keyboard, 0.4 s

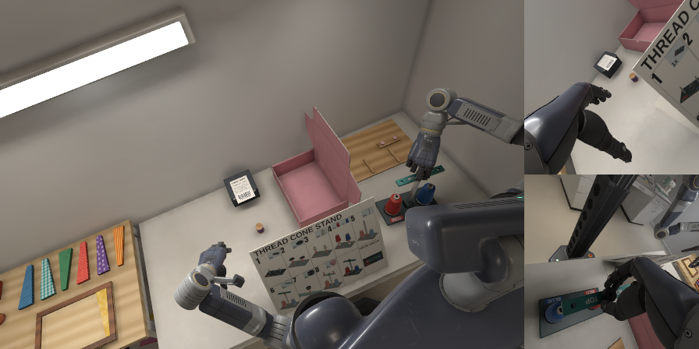R 364 910 563, 1 100 -1, -43 0 -90, 22, tips 15 27 125, 24 63 126, 6 66 125, -10 40 66, -21 40 59. L -280 933 293, 0 100 0, -1 0 -100, 96, tips 15 12 123, 21 -106 124, 4 -106 125, -13 -107 122, -28 -104 102. Base. Camera 1151, -15 82 55, 98 18 0

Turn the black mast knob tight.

R> d1 w1 i1 e31 x18 thumb 1 13 -4 index -1 -6 -2 middle 0 -6 -3 ring 0 0 -4 little 0 0 -2
